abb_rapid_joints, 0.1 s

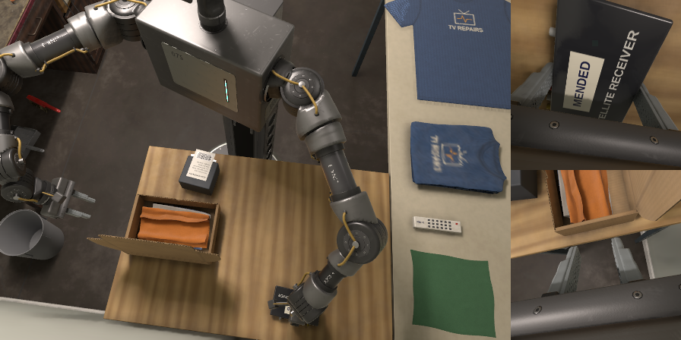R joints 91 35 -110 81 -55 34 30, 550 -202 220, -21 52 -83, 93 37 0, 40. L joints 72 53 -116 73 -48 1 39, 476 508 17, 0 0 -100, -96 -28 0, 94. Torso joints 844. Base. Camera 583 404 1295, -34 -18 -92, -48 88 1
T_ROB_R: MoveAbsJ [90.6,35.1,-110.1,80.6,-54.5,33.9,29.7], vmax, fine, tool0;
T_ROB_R: g_MoveTo 40.1;
T_ROB_L: MoveAbsJ [71.8,52.7,-116.2,72.6,-48.1,0.6,39.0], vmax, fine, tool0;
T_ROB_L: g_MoveTo 94.5;
Set_torso [844.2];
Set_base [0.0,0.0,0.0];

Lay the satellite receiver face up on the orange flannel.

T_ROB_R: MoveAbsJ [90.6,35.2,-110.1,80.7,-54.5,33.9,29.7], vmax, fine, tool0;
T_ROB_L: MoveAbsJ [72.2,53.1,-116.1,73.5,-48.6,0.3,39.2], vmax, fine, tool0;
T_ROB_L: g_MoveTo 79.6;
